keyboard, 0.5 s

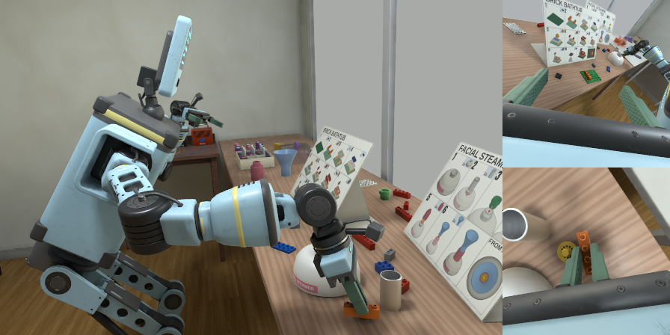R 175 426 625, 37 92 -12, -27 -1 -96, 14. L -184 185 1584, 69 28 -67, -62 -26 -74, 110. Base. Camera 478, -2 24 97, 100 7 0

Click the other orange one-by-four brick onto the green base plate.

R> a19 r66 w89 q14 x14 L> d52 f56 w58 i6 q15 j10
